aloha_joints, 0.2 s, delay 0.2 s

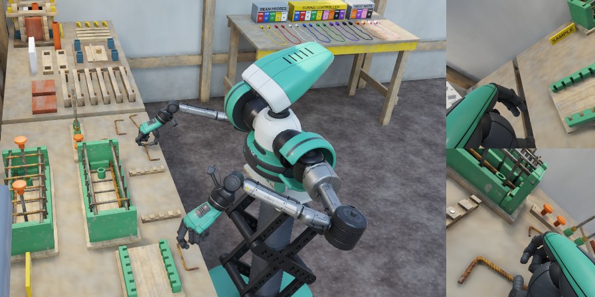R joints -27 35 47 107 63 -60 -23, 342 -557 36, 10 -1 -100, 99 -8 10, 10, tips 18 29 106, 18 65 108, 7 44 74, -10 40 66, -21 39 59. L joints 88 82 -67 125 71 -78 47, 461 300 274, 0 0 -100, -100 -6 0, 41, tips 15 -19 125, 24 -74 125, 6 -74 126, -9 -40 65, -21 -39 60. Torso joints 268. Base. Camera 885 1249 1284, -38 -74 -55, -91 41 7
[1.536, 1.434, -1.166, 2.183, 1.244, -1.359, 0.820, 0.42, 0.015, -0.019, 0.125, 0.024, -0.074, 0.125, 0.006, -0.074, 0.126, -0.009, -0.040, 0.065, -0.021, -0.039, 0.060, -0.479, 0.604, 0.813, 1.859, 1.091, -1.040, -0.399, 0.11, 0.018, 0.029, 0.106, 0.018, 0.065, 0.108, 0.007, 0.044, 0.074, -0.010, 0.040, 0.066, -0.021, 0.039, 0.059, 0.268, 0.000, 0.000, 0.000]

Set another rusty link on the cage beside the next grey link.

[1.536, 1.434, -1.166, 2.183, 1.245, -1.359, 0.819, 0.42, 0.015, -0.019, 0.125, 0.023, -0.074, 0.125, 0.006, -0.074, 0.126, -0.009, -0.040, 0.066, -0.021, -0.039, 0.059, -0.458, 0.572, 0.744, 1.794, 1.058, -0.958, -0.439, 0.11, 0.018, 0.030, 0.107, 0.018, 0.065, 0.108, 0.007, 0.044, 0.074, -0.010, 0.040, 0.066, -0.021, 0.039, 0.058, 0.268, 0.000, 0.000, 0.001]
